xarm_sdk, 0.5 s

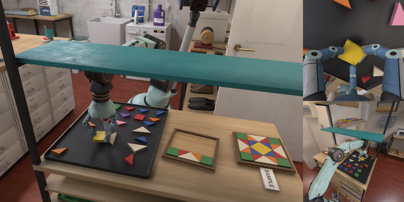R 188 -582 37, 0 -1 -100, 76 65 -1, 55, tips 0 -34 140, 32 16 138, -32 17 138. Base. Camera 776 -973 547, -59 66 -47, 73 69 4
arm.set_servo_cartesian([188.0, -582.3, 36.5, -179.6, 0.3, 130.2])
arm.set_gripper_position(329)
arm.move_thumb(0.0, -34.0, 140.0)
arm.move_index(32.2, 16.2, 137.9)
arm.move_middle(-32.5, 16.5, 138.3)
base.move(0.0, 0.0, 0.0)

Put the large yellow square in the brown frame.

arm.set_servo_cartesian([303.9, -487.1, 37.8, -178.6, 0.9, 142.8])
arm.set_gripper_position(239)
arm.move_thumb(0.0, -30.2, 139.2)
arm.move_index(22.1, 13.1, 134.7)
arm.move_middle(-21.7, 13.2, 135.2)
base.move(0.0, 0.2, 0.0)
